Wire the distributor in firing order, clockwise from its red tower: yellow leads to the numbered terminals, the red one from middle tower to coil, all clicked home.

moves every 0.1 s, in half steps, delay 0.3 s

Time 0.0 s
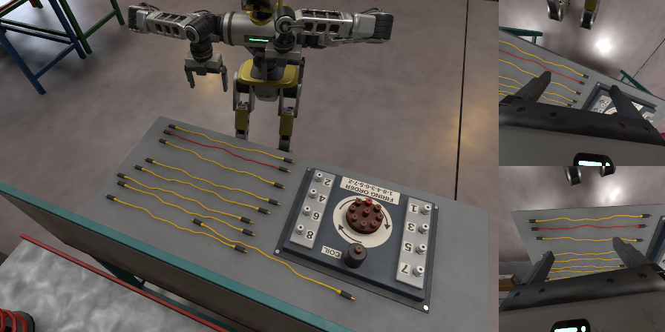C553 R454685473500600500598500479110e398643516 L518683475500600500598500479110e589640480

hold
R500494500 L500494500
R500480500e500482500 L500480500e500482500
R500464500e500464500 L500464500e500464500
R500454500e500456500 L500454500e500456500
R500454500e502456499 L500454500e498456501
R500458500e500458500 L500458500e500458500
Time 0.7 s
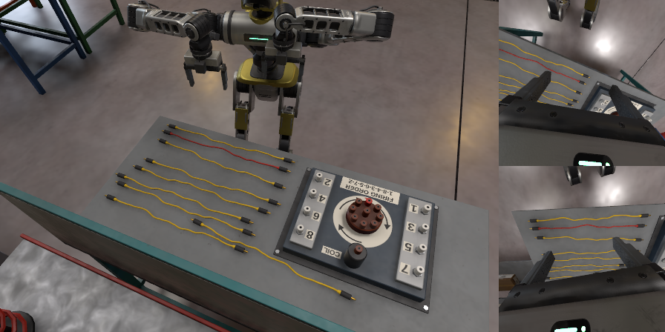C553 R454681473500600500598500479110e398639516 L518678475500600500598500479110e588636480

R500468500e498462501 L500468500e502462499
R500486500e498478499 L500486500e502478499
R500498500
hold
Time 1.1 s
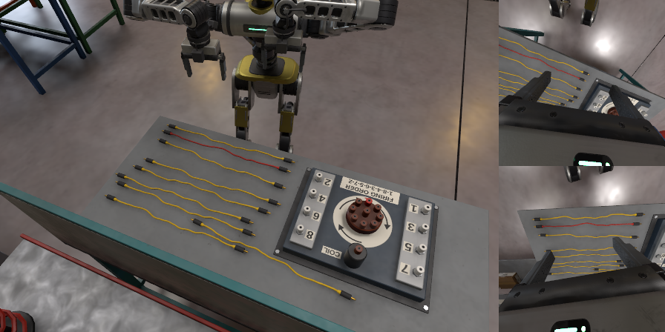C553 R454671473500600500598500479110e398630516 L517668475500600500598500479110e588627480

hold
hold
hold
B500500505
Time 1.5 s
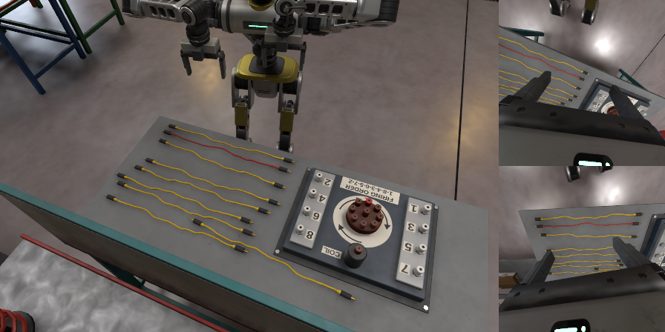C553 R454671473500600500598500479110e398629516 L518669475500600500598500479110e589626480

B500500514
B500500524
R502500499 B500500534
L502500500 B500500544
R502500500 B500500552
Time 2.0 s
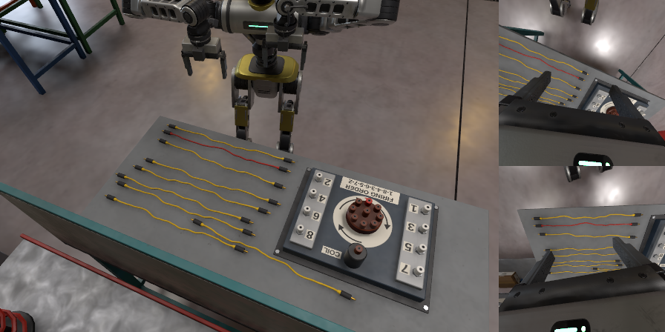C553 R456671471500600500598500481110e399629512 L520669476500600500598500481110e592626484

B500500559
B500500566
B500500571
L502500502 B500500574
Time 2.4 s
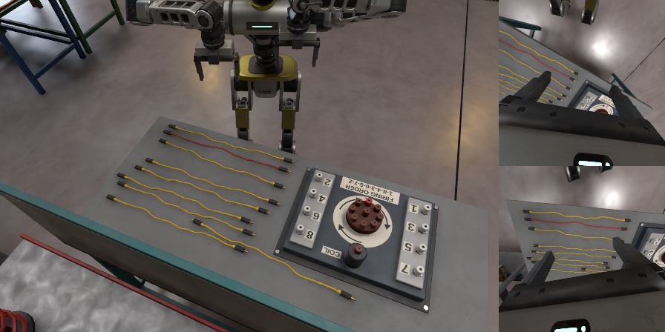C553 R472671464500600500600500498110e408629496 L534669480500600500600500498110e603626498

B500500577
B500500578
B500500577
B500500575
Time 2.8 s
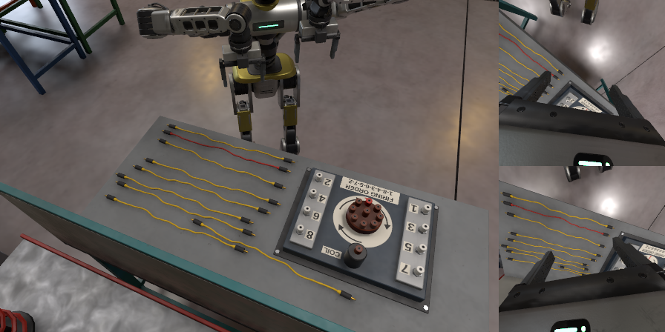C553 R491671460500600500598500518110e425629476 L549669487500600500598500518110e614626522

R500500500 B500500572
B500500567
B500500560
B500500553
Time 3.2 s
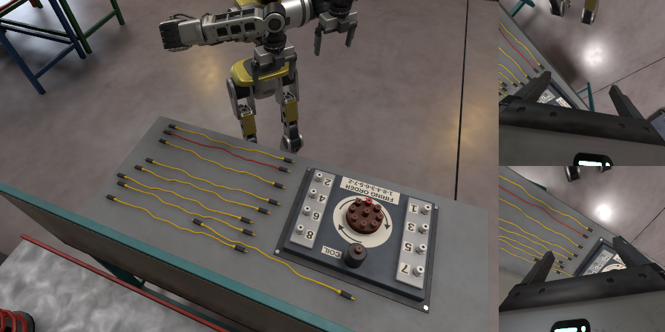C553 R518671460500600500590500543110e447629460 L567669501500600500590500543110e620626549

L498498499 B500500546
B500500537
B500500527
R498500499 L499500497 B500500516
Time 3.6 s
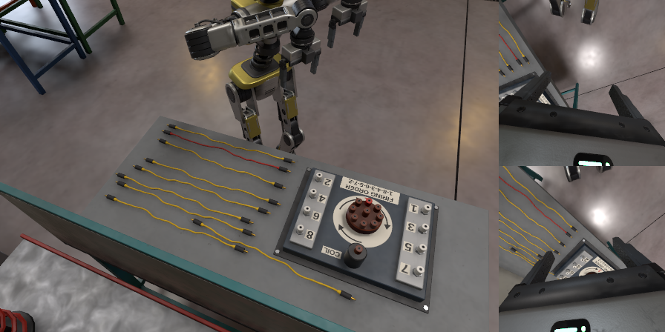C553 R535671464500600500582500558110e465629452 L576669513500600500582500558110e620626568

R497500498 B501500507
B507500503
B519500504
B532500508
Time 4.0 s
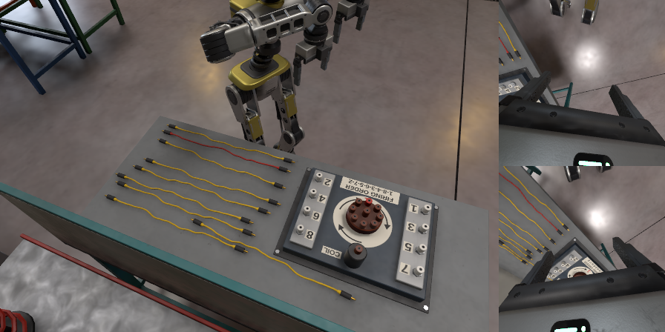C553 R540671465500600500578500562110e471629449 L578668517500600500578500562110e619626575

R505502496 B544501512
L502502497 B553501514
B558501515
B561501516
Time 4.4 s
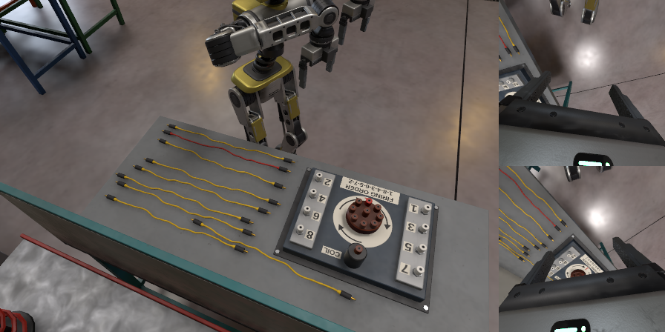C553 R550671456500600500577500564110e481629439 L587668508500600500577500564110e627626567

B560501517
B557500516
B550500514
B541501511
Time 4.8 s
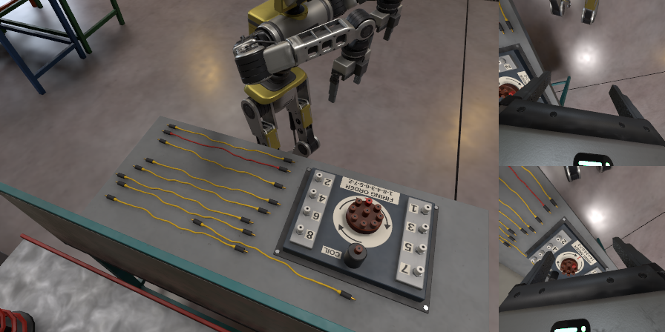C553 R572671438500600500574500568110e504629417 L607669492500600500574500568110e644626553

B530501508
B517500505
hold
hold
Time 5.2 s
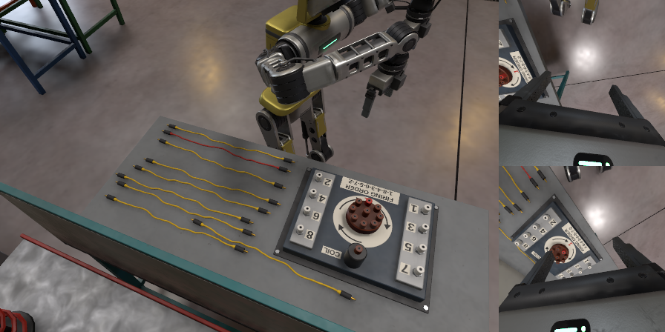C553 R589671426500600500571500570110e522629403 L622669481500600500571500570110e656626543

hold
hold
hold
hold
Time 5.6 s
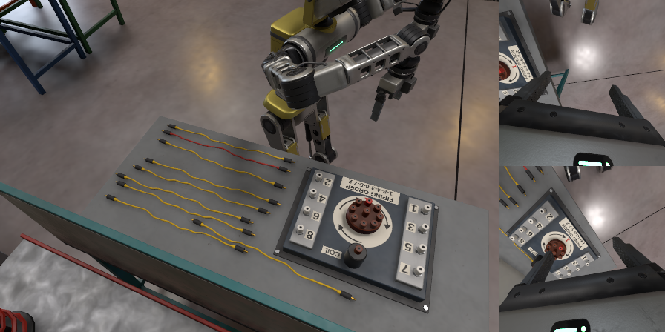C553 R589671425500600500571500571110e523629402 L622668481500600500571500570110e656626543

hold
B500500498
B501500492
B504500482
B506500471
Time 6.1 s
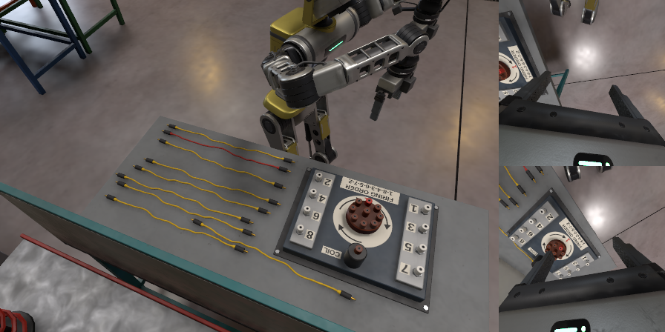C553 R590671425500600500571500571110e522629402 L622668480500600500571500570110e656626542

B508500461
R498500499 L498500499 B509499452
L498500499 B511499444
B512499437
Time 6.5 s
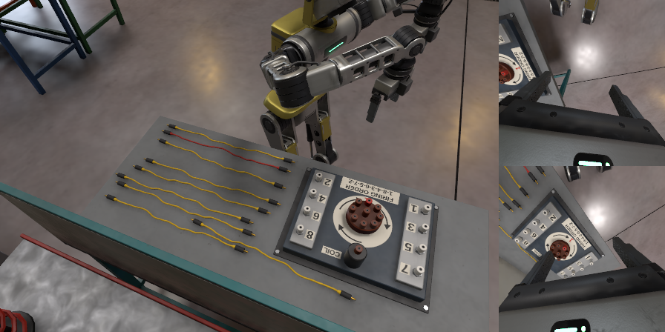C553 R585671421500600500575500566110e515629402 L621669474500600500576500566110e660626531

B513500431
B514499427
R497500501 B515499424
L499500497 B515499423
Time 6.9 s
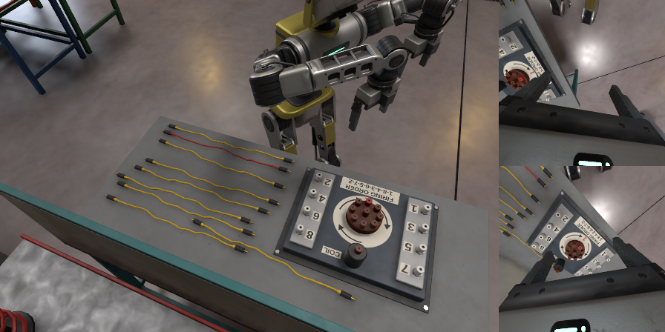C553 R568671410500600500587500548110e497629406 L614669454500600500587500548110e664626505

B515499423
B515499425
R500500500 B514499428
B513499432
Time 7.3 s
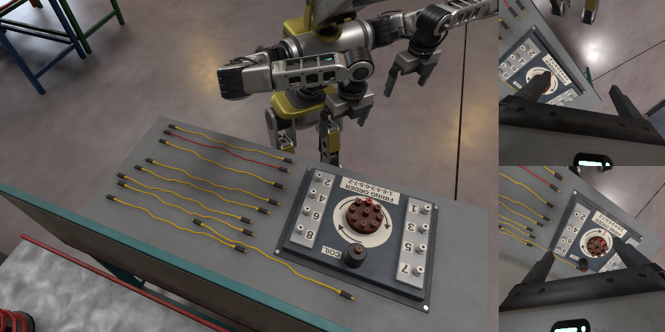C553 R546671402500600500596500526110e476629415 L602669434500600500596500526110e662626471

L500500502 B512499439
B510499446
R502500500 B508500454
B507500464
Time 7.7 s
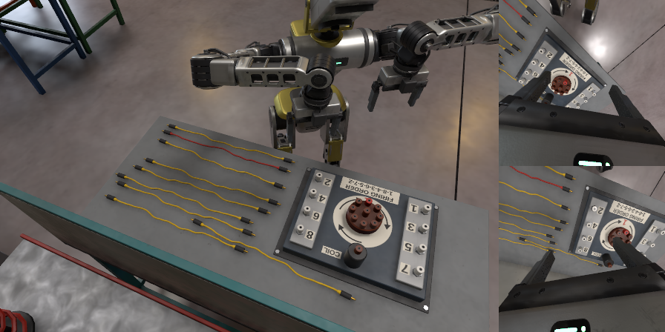C553 R526671399500600500600500506110e460629427 L587669419500600500600500506110e654626443

B505500474
R502500500 L502500500 B503500484
R502500500 L502500502
hold
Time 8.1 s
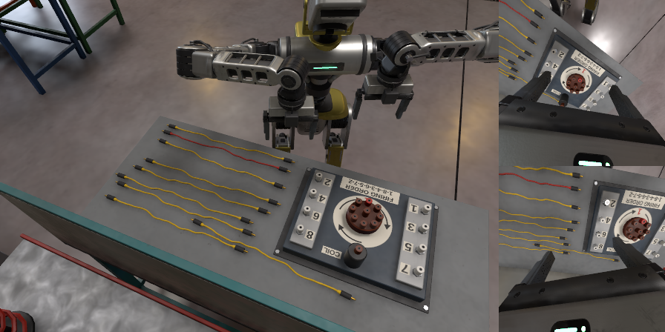C553 R515671400500600500600500494110e453629435 L578669412500600500600500494110e647626428

hold
hold
hold
E491502
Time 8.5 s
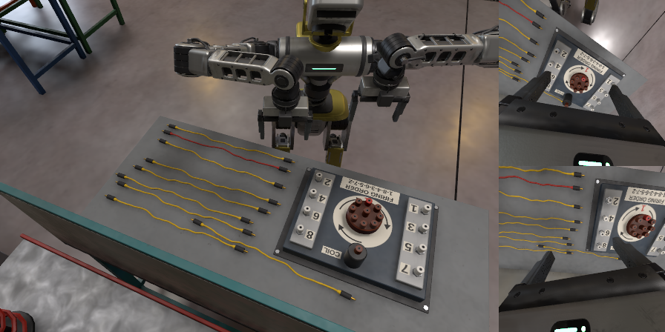C553 R514671400500600500600500493110e453629435 L577669412500600500600500493110e647626427

E473508
E456512
E454513
hold
hold
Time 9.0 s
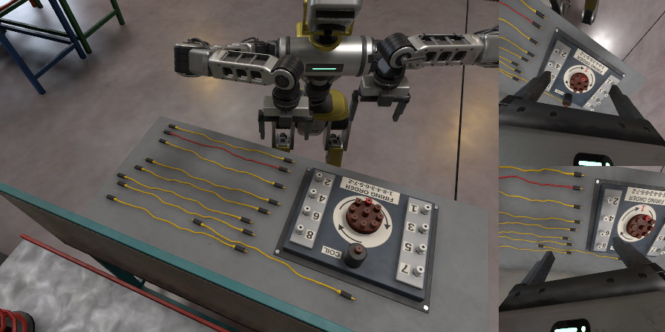C553 R514671400500600500600500493110e453629435 L577669412500600500600500493110e647626427

hold
hold
hold
hold
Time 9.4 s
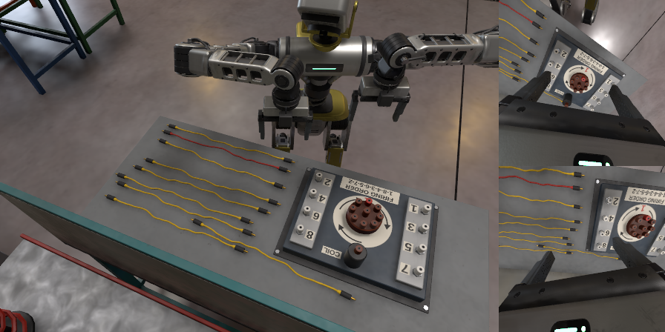C553 R514671400500600500600500493110e453629435 L577669412500600500600500493110e647626427

hold
R492506496501506491460 L497502499500502500474
R484514491501514483460 L496504499500504500500
R471524482500522470460 L489506498497508499500
R463532477503532459465 L486508496496510499500
R453538474504544448500 L482510496496512501500
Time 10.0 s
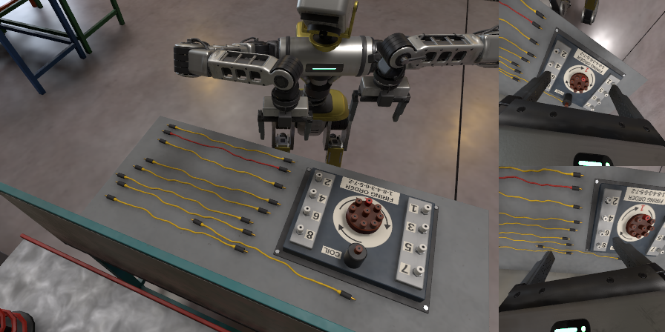C553 R513673399506600500599494488071e449632437 L577669412500600500600500491084e646626427

R446542472502550442500 L481512494496514501500
R442542471501554441500 L479514494496516499500
R440540472502558442500 L477512495496516499500
R436538473502560444500 L477512493494516502500
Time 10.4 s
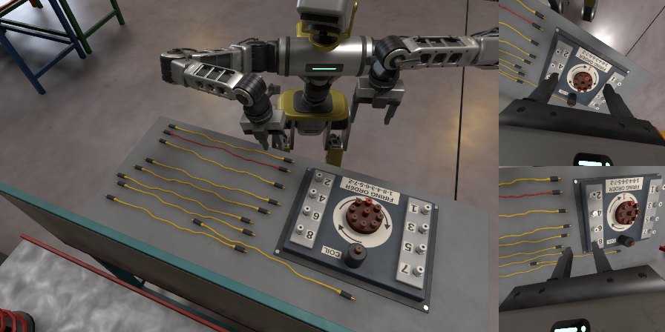C553 R504679394537593496586464463036e433647449 L574671411500600497599500484084e644627424

R432534474500562445500 L477512493495516504500
R427532476500564449500 L477512495494516502500
R419532479500566451500 L477512495494516502500
R414530483499566454500 L477510493495516504500
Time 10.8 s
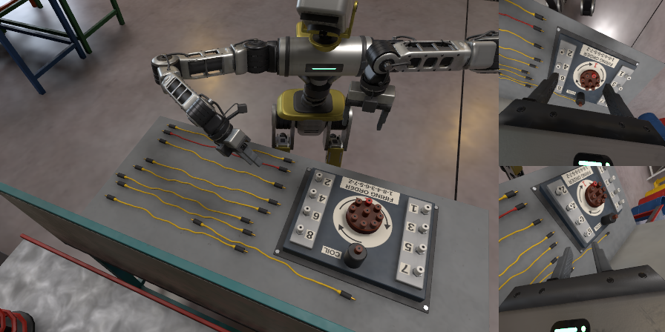C553 R490688388567569473539436433036e423661471 L568674409498600494596500472084e640627422

R408528485500568458500 L477510493495516504500
R404528490502568461500 L477512493495516504500
R399530496502570463500e507512565 L477512493495516504500e496504493
R398530503502570463500 L477512493495516504500e489502493
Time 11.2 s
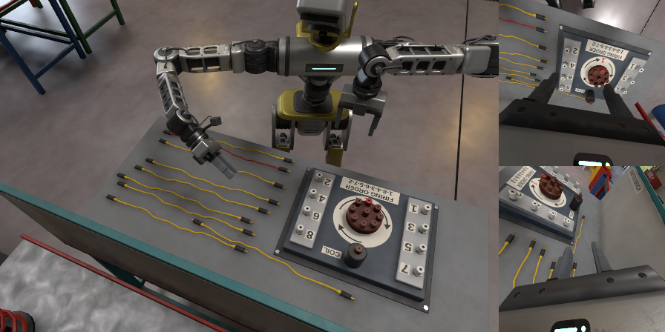C553 R472695384565544438478433429036e421665490 L563676408495599490592500460084e637628419

R398526509502570463500 L477514493495514504500
R396530518503570465500 L477516493495514504500
R398530524505570465500 L479516494496516506500
R402530529505572465500 L479516494496516506500
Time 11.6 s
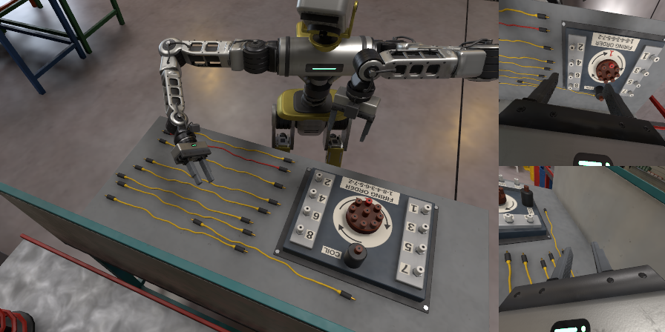C553 R447702384530529409423452459036e423667503 L557679407491599487585501448084e634629417

R405532537505572465500 L477516495496514506500
R409532542505572465500e504500511 L475518496496516506500
R410532545507572466500e501502504 L475518494496516506500
R410532552508574468500 L472516493494516506500
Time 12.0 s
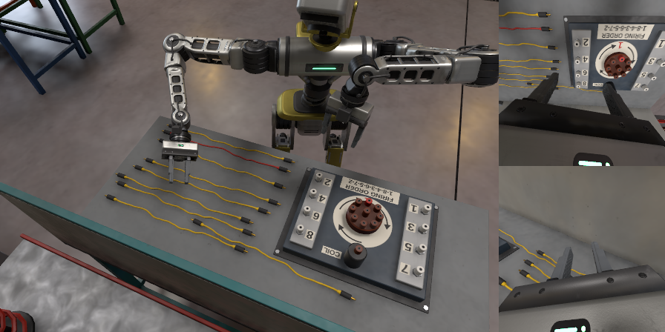C553 R428708390492530405403474500036e425667510 L553683405486598485579502439084e633632415

R409530556507574470500 L468514494492518509500
R409522561507574477500 L465512495493520511500
R406516566506576481500 L462508494491518511500
R408510571507576483500e494506475 L458504495491518511500
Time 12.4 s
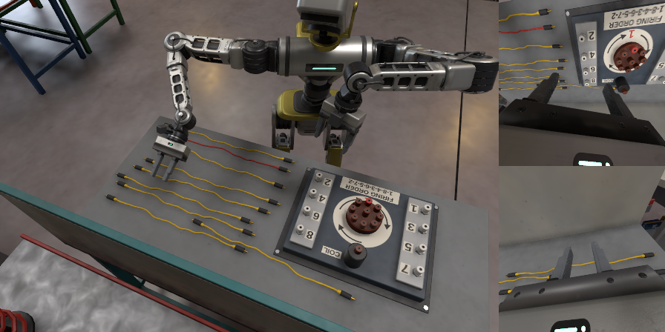C553 R405716402448544427419500558036e425667509 L546687404478596483569503428084e630635413

R412502576506578485500e493508473 L454502496489520512500
R421498579506578485500 L453504497488520515500
R432496580506578485500 L450506496487520517500
R448502577504578486500 L448516496487522517500e484516491
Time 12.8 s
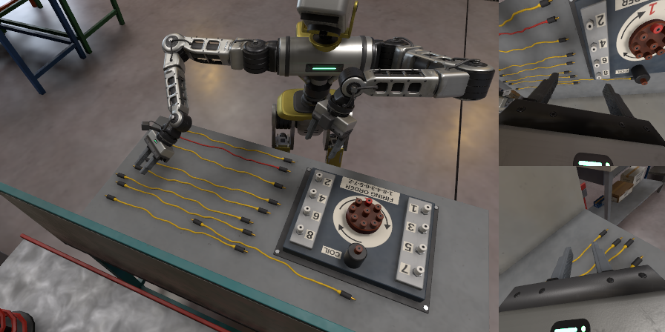C553 R387719416425554462457504590036e424667505 L538688403468593481559504420084e627638410

R464514569504574488500 L451530498488520515500
R480544553503560490500 L460558499490516514500
R491572537502542493500 L471584501493510511500
R497586522501522496500 L484594503496506506500
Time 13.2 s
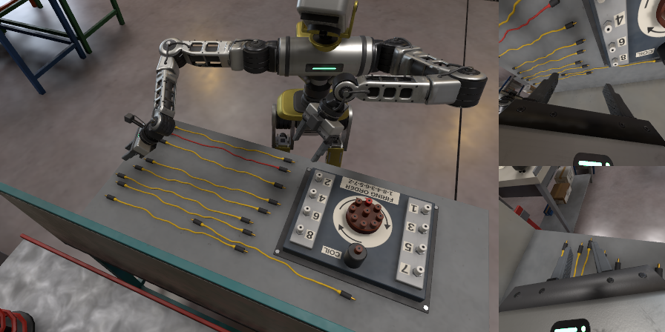C553 R373720435425565516522502597036e422667496 L525692402453585478544501410084e623642408

R499586511499510498500 L494590506499504503500
R500566506 L500568506
R501540502 L503540503
R501518502 L503518501e502504499
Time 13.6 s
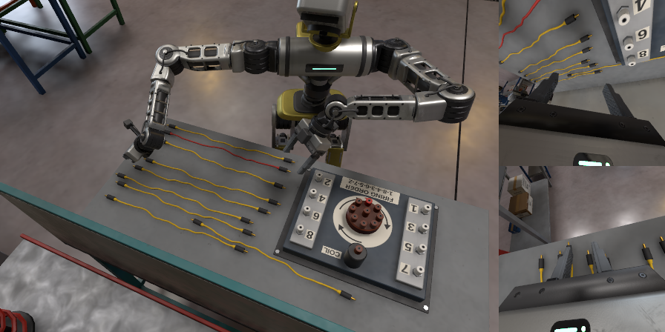C553 R372736441433567531542500591036e421666486 L521709403448582478538500408084e621655405

hold
hold
hold
R500514500500500500495
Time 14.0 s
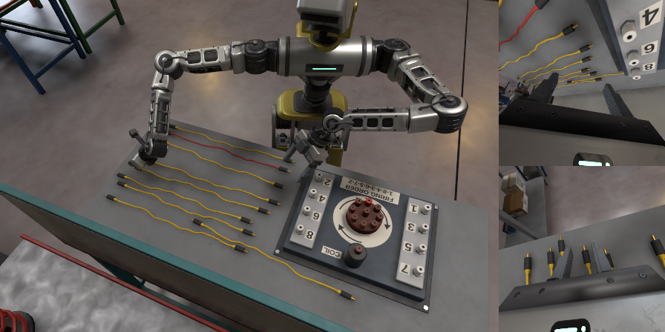C553 R372744441433567532543500590036e421667483 L521717403447582478538500408084e621657404

R500528500
R500536500
R503538501503500501500
R503538501
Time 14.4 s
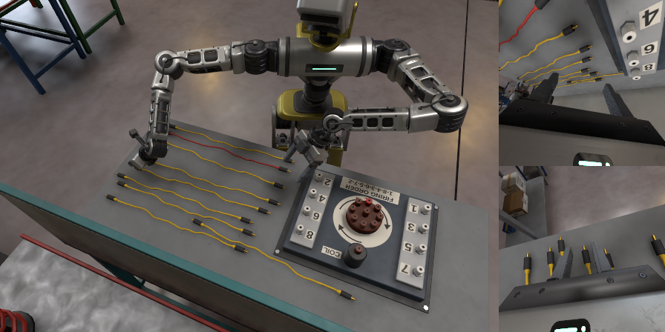C553 R372746442433567532543500590031e421668482 L522717403447582478538500408084e621657404

R502534499
R500524500
R498516501
R500508500
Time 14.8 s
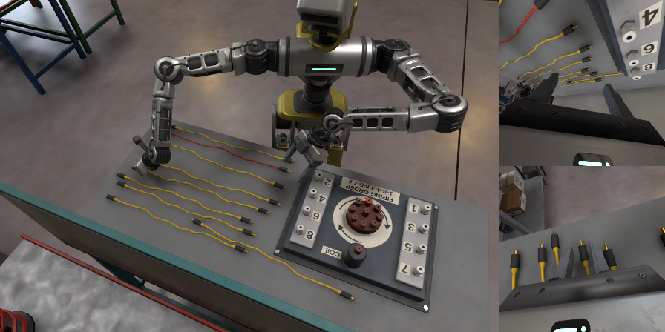C553 R373754442433566533543499590031e422670476 L521717403447582478538500408084e620657404

R500502500499500498469
hold
hold
hold
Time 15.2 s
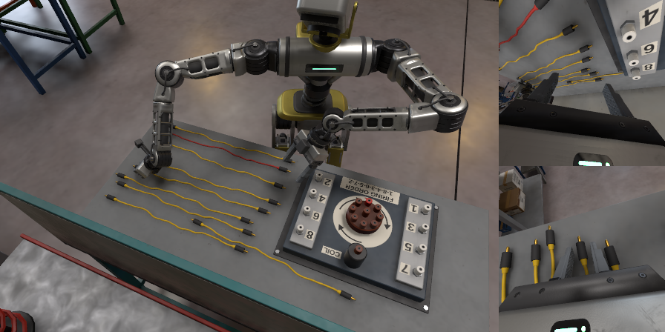C553 R372757442433566533543499590026e422670475 L521717403447582478538500408084e620657404

R500498500
R499486498
R499468498497500499500
R494440496494504487500
R487416494487510475500
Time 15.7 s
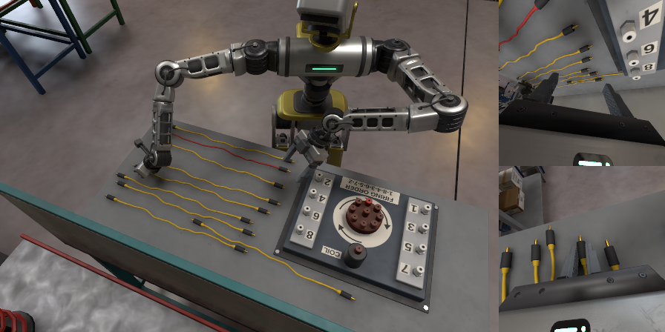C553 R372756442433567532543499590015e422670475 L521717403447582478538500408084e620657404

R491402486479520463500
R505394477472528455500
R538400468467536452500
R567410462464542455500
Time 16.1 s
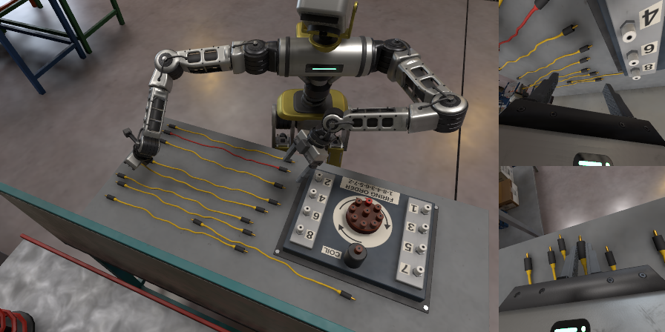C553 R371738440449581530550500586015e421666486 L521717403447582478538500408084e620657404

R593422456464544462500
R608432457466544469500
R617440458471538476500
R619442458474532479500
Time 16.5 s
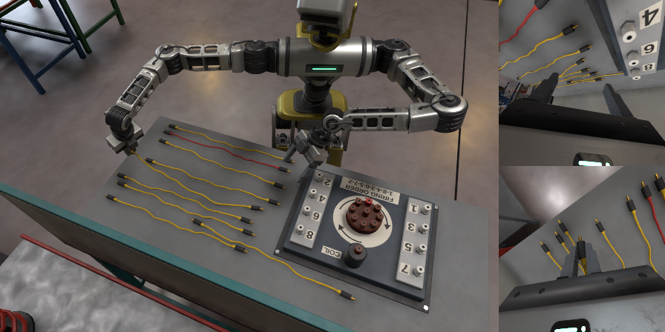C553 R387716430489599511577501564015e421665490 L521717403447582478538500408084e620657404

R619440458478528484500
R619440458481522487500
R619438458484516491500
R619434458485514492500
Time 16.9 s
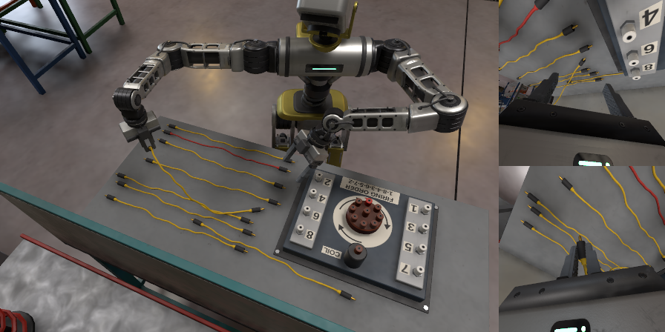C553 R413702421503600492589501545015e422665495 L521717403447582478538500408084e620657404

R617432458487510494500
R616430461487506494500 L498502501
R616426467487504494500 L495508497
R612422477487502494500e504462444 L490520495e496502499
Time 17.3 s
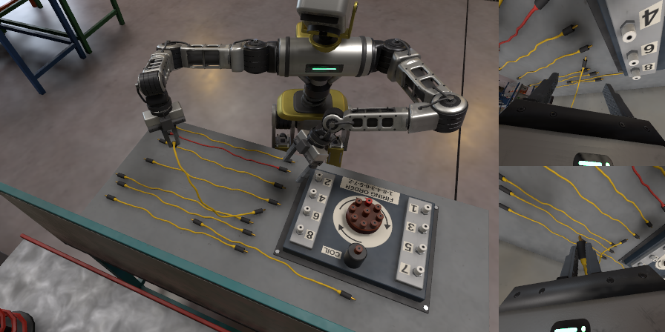C553 R435689414507598482593501538015e421663489 L521717403447582478538500408084e620657404

R606422487487502494500 L481538494e479524494
R595426499485502492500 L471554491
R573440515485502492500 L463570485
R551452525487502494500 L460578482498502501500
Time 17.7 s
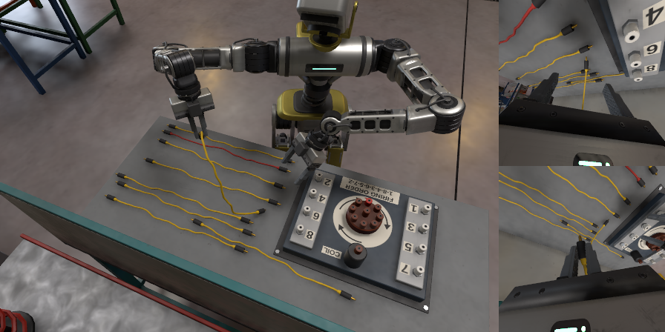C553 R460672408510596472594501535015e422656477 L519721402447582478538500408084e618660403

R529468524490502495500 L463572485
R515482518493500498500 L470560487
R506494511497500499500 L478542491
L487526494e482512502
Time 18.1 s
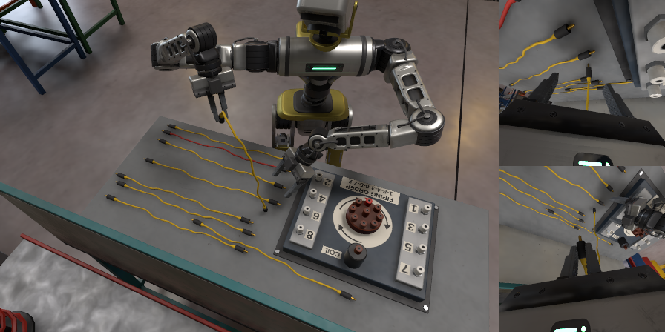C553 R472661413513592463594500534015e423652475 L511737399447582479537500407084e609672403

L495512497
hold
hold
L498512488504500494490
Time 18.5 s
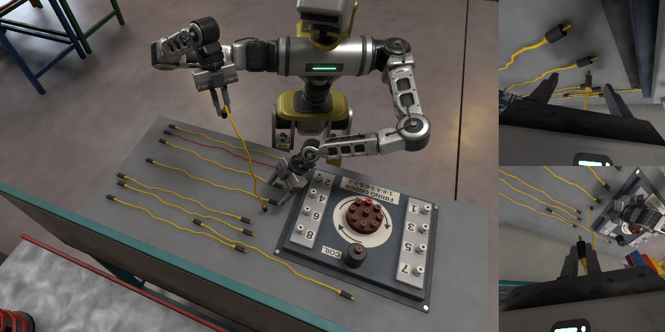C553 R473660414514591462594500534015e423652475 L507744398447582478537500407084e605675403

L494524475511498488478
L486528471513500487500
L480528471511500488488
L475524475508500491500
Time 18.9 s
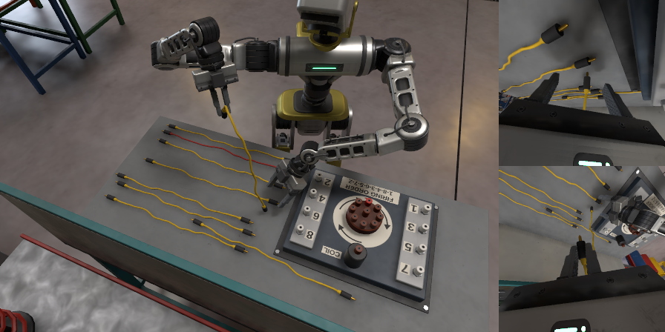C553 R473660414514591462594500534015e423652475 L506747394452586482538502408062e602675404

L470516481503500497488
L477510487502500499500
L485506492500500500494
L490502497
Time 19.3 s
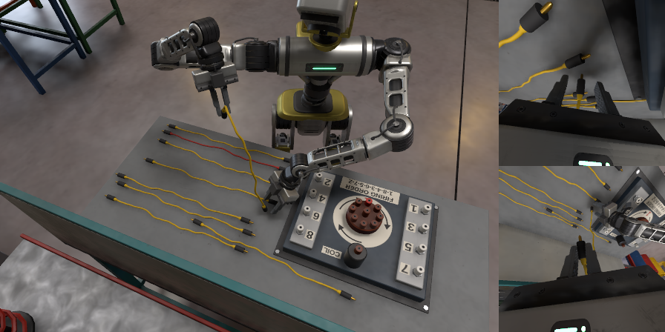C553 R473660414514591462594500534015e423652475 L501752389456589487538505408038e593678405

L497500499500500500468
L500500500
hold
hold
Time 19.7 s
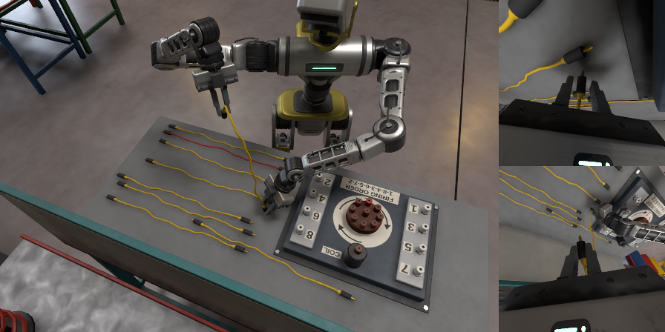C553 R473660414514591462594500534015e423652475 L499752388456589487538505408015e590679406

L500498500
R504506501500502500500 L500488500
R513516500503506501500 L504470499
R531534492505512503500 L513448494e518464490
R550552481504518501500 L528432484e538452487
R565564467502522499500 L558430472498500501500e565454486
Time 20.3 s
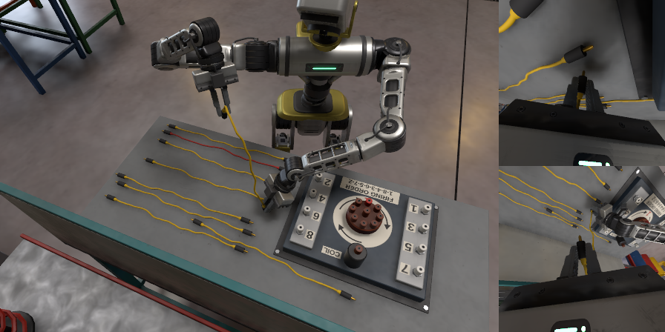C553 R473661414513591462595500532015e423652475 L499750388456589487538505408015e591677405

R575568460502524499500 L586436460497498503500e592458490
R584566455500522500500 L601442455497498503500e602466497
R587564451498520501500 L605446456497498503500e606468506
R588564447496518499500e558482402 L607452460497498503500e604474513
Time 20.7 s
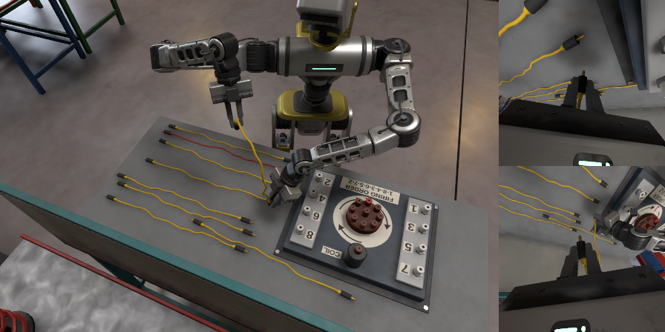C553 R485673409507593463598500518015e426648463 L509736384456588486538504408015e605667403

R589564444490516497500e567486405 L606456464497496503500e598478526
R590566442485516499500 L610462469
R588566441478516499500 L611466471498498501500
R586568441473514501500 L612466470496498501500
